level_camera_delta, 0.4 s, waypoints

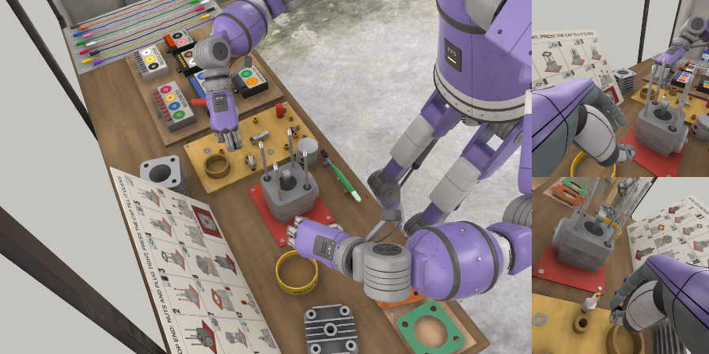R -168 805 708, 0 100 -6, 11 -6 -99, 1, tips 16 40 124, 24 57 125, 6 55 125, -10 42 56. L 18 738 417, 2 78 63, 97 14 -21, 28, tips 15 -25 125, 21 -69 125, 4 -68 125, -13 -69 122. Base. Camera 891, -9 80 59, 99 11 0

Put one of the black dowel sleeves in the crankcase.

R562404469499551499499t500511496i499493498m500494497r500499500 L500500500500500500501t500500500i500501500m500500500 B500500500
